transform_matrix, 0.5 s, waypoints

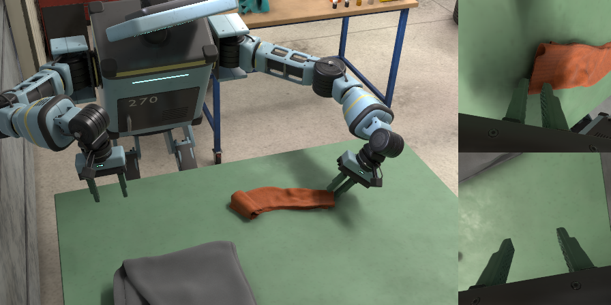R 574 -216 174, 2 11 -99, -15 -98 -11, 58. L 569 407 24, -20 -55 -81, -28 -76 59, 18. Base. Camera 1702 -267 1091, -77 24 -59, 30 95 0
right matrix: 0.989 -0.149 0.020 0.574 -0.150 -0.983 0.106 -0.216 0.004 -0.108 -0.994 0.174; gripper: 0.058
left matrix: 0.939 -0.282 -0.197 0.569 -0.344 -0.758 -0.553 0.407 0.006 0.588 -0.809 0.024; gripper: 0.018
base: 0.000 0.000 0.000

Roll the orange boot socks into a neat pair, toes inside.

left matrix: 0.950 -0.261 -0.172 0.575 -0.312 -0.782 -0.539 0.424 0.006 0.566 -0.825 0.031; gripper: 0.021
